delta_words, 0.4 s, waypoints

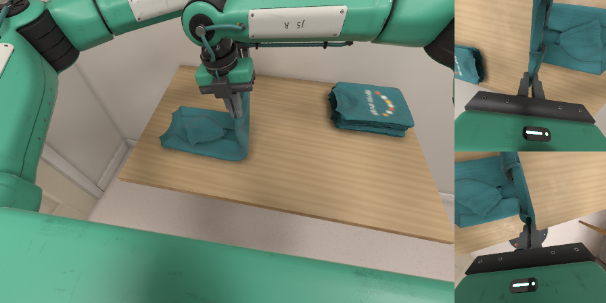R 21 358 360, 25 97 -5, 94 -26 -22, 4. L 51 355 517, 25 97 -6, -94 26 22, 7. Base. Camera 559, 0 83 56, 100 0 0

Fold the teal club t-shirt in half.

R right 20 near 5 tipaway 0 open 1 L right 20 up 1 near 4 tipaway 0 close 1 B501518500
